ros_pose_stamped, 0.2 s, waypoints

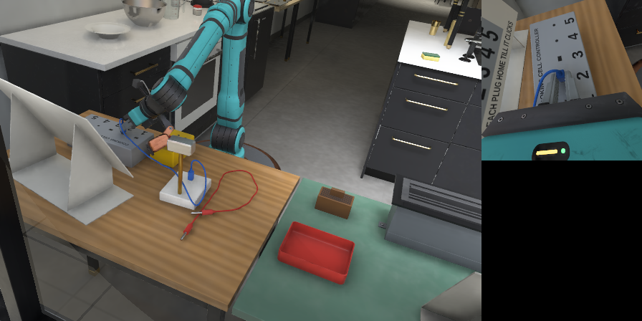R 567 -302 100, -22 -69 -69, -95 31 0, 14. Base. Camera 1673 103 713, -85 -2 -52, -8 99 11
pose: {position: {x: 0.5670, y: -0.3017, z: 0.0999}, orientation: {x: 0.541, y: -0.744, z: 0.232, w: 0.316}}
gripper: {position: 0.0139}
base: {forward: 0.0000, left: 0.0000, turn_left: 0.000}

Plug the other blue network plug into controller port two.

pose: {position: {x: 0.5668, y: -0.3023, z: 0.0929}, orientation: {x: 0.541, y: -0.744, z: 0.231, w: 0.315}}
gripper: {position: 0.0000}
